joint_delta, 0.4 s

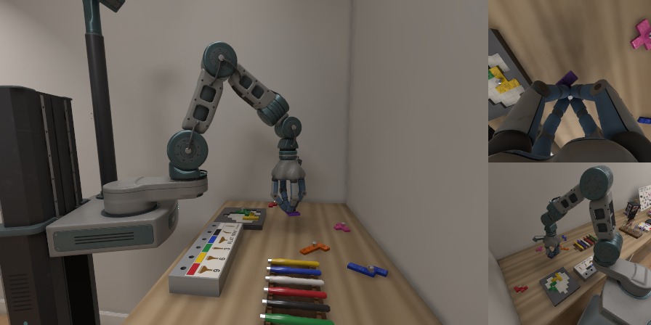R joints -2 -4 15 124 0 41 93, 545 41 84, 1 0 -100, 6 -100 0, 8, tips 0 -13 157, 14 0 157, 0 15 157, -13 0 157. Torso joints 579. Base. Camera 291 -711 340, 14 98 -13, 99 -14 -3

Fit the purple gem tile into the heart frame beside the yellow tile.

R403513368672499463697492t500510495i486500492m500484491r515500491 B500500500
